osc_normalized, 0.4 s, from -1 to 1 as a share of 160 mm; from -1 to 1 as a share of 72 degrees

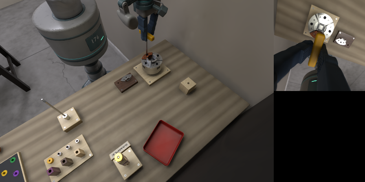R 487 -24 203, -1 -1 -100, -36 -93 1, 16. Base. Camera 721 -476 621, -29 42 -86, 88 47 -7

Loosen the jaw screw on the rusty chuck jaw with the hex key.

[-0.026, 0.024, 0.002, -0.002, -0.001, -0.539, 0.99, 0.000, 0.000, 0.000]
